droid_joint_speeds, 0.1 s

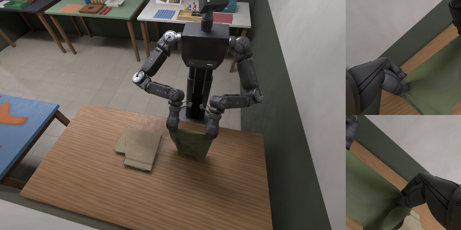R joints 59 33 -65 107 24 -81 68, 583 -86 272, 19 5 -98, 98 -5 19, 2, tips 14 29 105, 14 44 106, 4 43 105, -10 38 102, -23 40 92. L joints 48 28 -49 106 21 -80 51, 592 86 272, 18 -8 -98, -98 4 -19, 2, tips 14 -24 105, 19 -40 105, 2 -39 105, -11 -39 102, -23 -40 92. Torso joints 841. Base. Camera 999 14 1045, -55 -15 -82, -20 98 -4

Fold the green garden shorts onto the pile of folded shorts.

[0.30, 0.07, -0.13, 0.00, 0.22, 0.05, 0.05, 1.00, 0.000, 0.000, 0.000, 0.000, 0.000, 0.000, 0.000, 0.000, 0.000, 0.000, 0.000, 0.000, 0.000, 0.000, 0.000, 0.32, 0.05, -0.17, -0.04, 0.22, -0.06, 0.12, 1.00, 0.000, 0.000, 0.000, 0.000, 0.000, 0.000, 0.000, 0.000, 0.000, 0.000, 0.000, 0.000, 0.000, 0.000, 0.000, 0.007, 0.000, 0.000, 0.00]
